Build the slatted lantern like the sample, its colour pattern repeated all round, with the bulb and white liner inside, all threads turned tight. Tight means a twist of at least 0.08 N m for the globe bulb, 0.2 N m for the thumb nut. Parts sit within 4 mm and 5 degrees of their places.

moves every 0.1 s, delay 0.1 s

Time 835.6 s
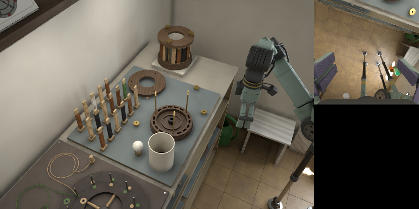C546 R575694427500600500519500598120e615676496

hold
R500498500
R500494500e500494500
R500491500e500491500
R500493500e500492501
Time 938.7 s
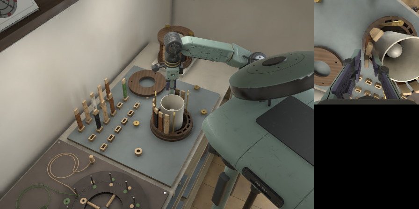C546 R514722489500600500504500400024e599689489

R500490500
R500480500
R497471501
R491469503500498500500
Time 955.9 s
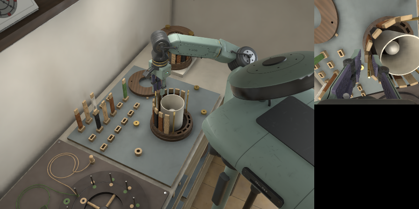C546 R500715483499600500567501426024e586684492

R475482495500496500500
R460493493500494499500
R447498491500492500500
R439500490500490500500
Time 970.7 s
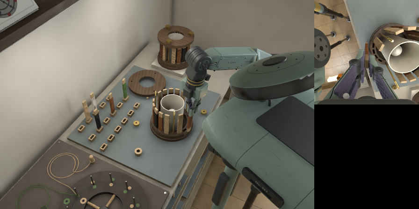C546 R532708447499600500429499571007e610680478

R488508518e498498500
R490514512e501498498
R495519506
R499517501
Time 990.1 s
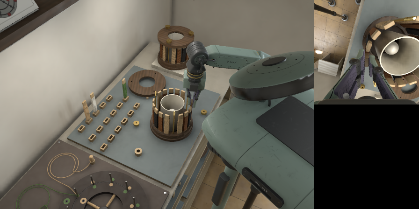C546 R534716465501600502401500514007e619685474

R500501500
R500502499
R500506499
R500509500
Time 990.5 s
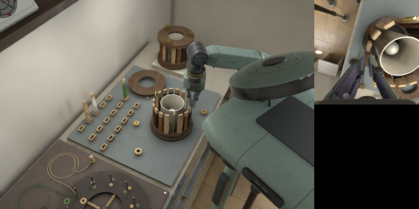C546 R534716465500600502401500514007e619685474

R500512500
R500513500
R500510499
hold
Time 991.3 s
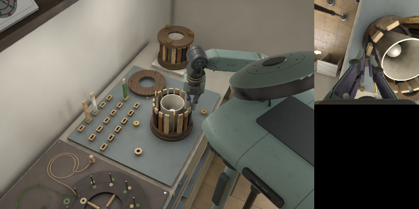C546 R535721465500600503401500513008e620687474

hold
hold
hold
R500498500
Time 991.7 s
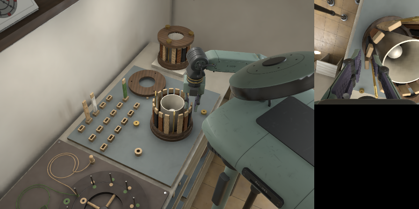C546 R535722465500600502401500513024e620688475

R500493500
R500486500
R500483500
R500483500
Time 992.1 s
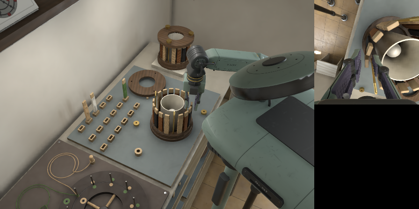C546 R535719465500600502401500513024e620687474

R500486500499500500500
R500490500498500500500
R500494500
hold
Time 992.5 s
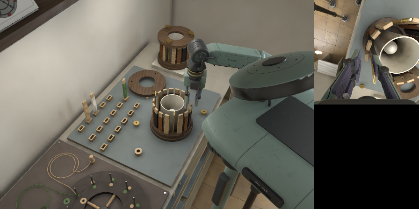C546 R535713465500600501401500513024e619684474

hold
hold
hold
hold
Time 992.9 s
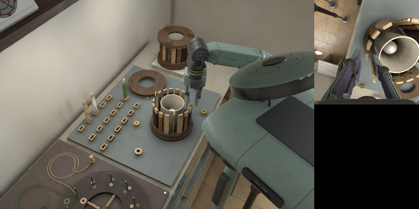C546 R535713465500600500401500513024e618684474

R496493500e494497504
R490486501500501500500e486495510
R477487502500502500500e475488513
R464494503500503500500e465486517
R450498504500504500500e455480517
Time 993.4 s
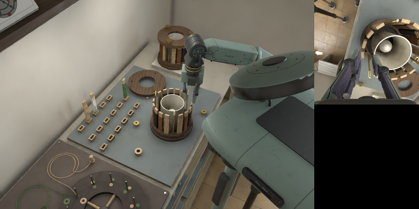C546 R530709465500600500401500514024e613682477

R440499505500505500500e444483521
R436500505501506500500e435493526
R435501505501505501500e432501526
R434501505500505501500e432502520
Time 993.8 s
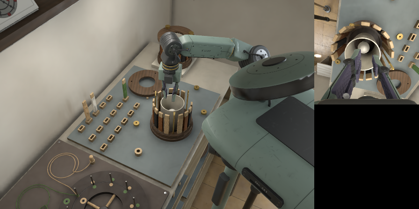C546 R508708466501600500402501521024e591675485

R435500505500506501500e434504514
R436500505501506501500e438501505
R434500505501506501500e438500499
R436500505501505501500e438508498
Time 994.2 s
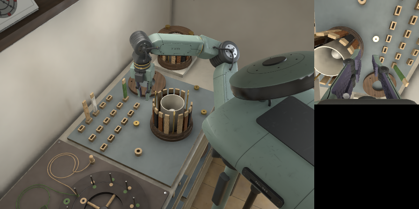C546 R481708468501600500404501529024e563676491

R435500505500505501500e437509494
R434502506500506501500e439506487
R434501506501506501500e441503480
R435502505501505502500
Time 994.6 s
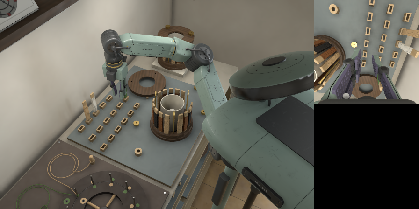C546 R454708470501600499407502536024e537678487

R435505505501505502500
R440512506501505501500
R450517505501505501500
R464518504501504501500
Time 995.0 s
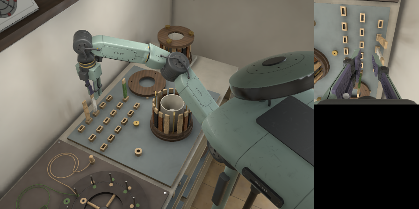C546 R429710471501600499410501543024e513681475

R477516503
R489510502501501501500
hold
R500501500
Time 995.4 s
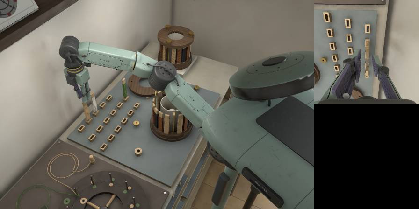C546 R418716472501600500411501546024e503685468

hold
R500502500
R499510501
R499519502
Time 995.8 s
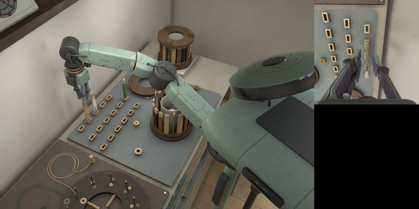C546 R418716472500600500411500546024e503685469

R499524502
R500522500
R500514499
R500505500
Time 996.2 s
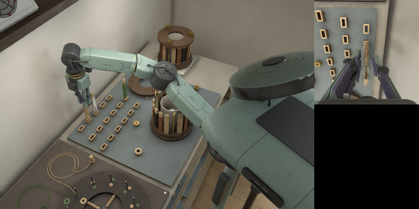C546 R418724473500600500411500546024e504688473

hold
R500500500
R500500500500500500476
hold
hold
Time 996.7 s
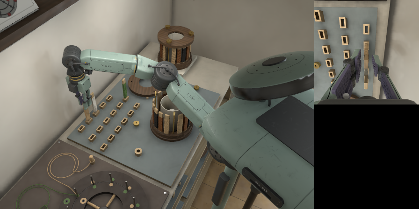C546 R418726473500600500411500546023e505689473

hold
hold
hold
hold
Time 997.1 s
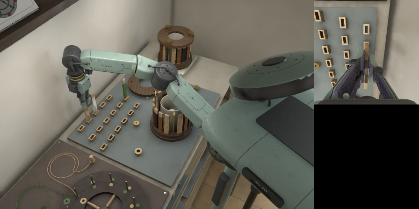C546 R418726473500600500411500546008e505689473

hold
R500498500
R500490500
R501480500
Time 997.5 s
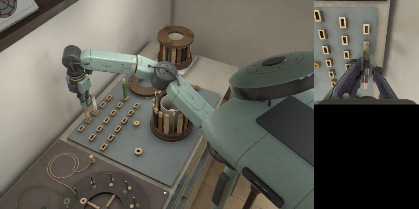C546 R418726473500600500411500546007e505689473

R506471501
R513467504500498500500
R528470508500496500500
R542477512500494500500
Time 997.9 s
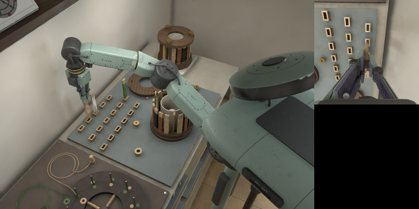C546 R420715473500600500411500545007e505684471

R554486515499492500500
R560492516499491500500
R564496516499490499500
R564499516499490499500e559502526
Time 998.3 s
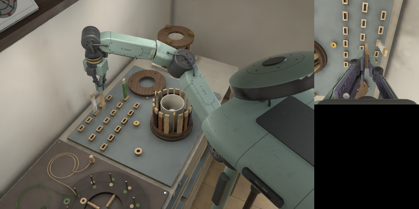C546 R440708479499600501407499536007e525679483

R564501517499491499500e558506522
R565501518500491499500e560508518
R564500517500491499500
R565500516499490499500
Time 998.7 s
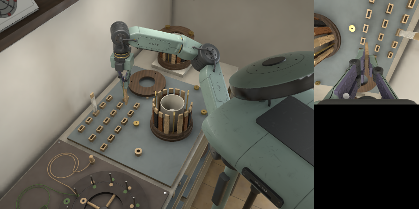C546 R466708486499600501403499524007e550680492

R565501517499490499500
R565501517499490499500
R564501516500491499500e560504492
R565500514500491499500e561502486
